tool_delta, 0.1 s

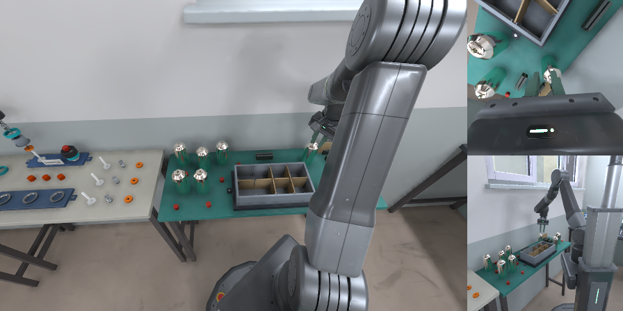R 335 574 570, -1 100 10, -67 -8 74, 22. Base. Camera 745, 0 75 66, 100 0 0

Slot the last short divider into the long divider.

R459496500499498518500 B500500500
